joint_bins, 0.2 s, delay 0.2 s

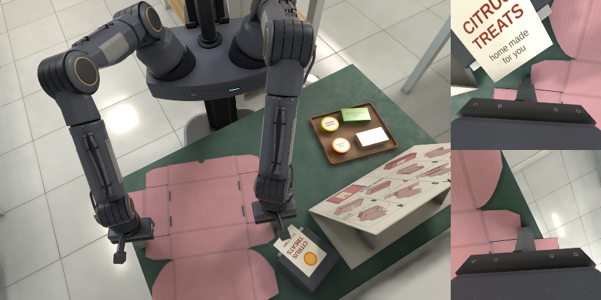R joints 8 63 -2 68 -30 41 11, 623 -278 14, 14 -5 -99, 0 -100 5, 0. L joints -15 71 -14 67 -18 40 23, 619 118 14, 13 7 -99, 2 -100 -7, 0. Torso joints 566. Base. Camera 835 20 886, -48 -2 -87, 11 99 -8

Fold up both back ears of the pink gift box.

126 122 128 131 129 132 128 0 125 123 128 129 128 132 128 0 128 128 128 128
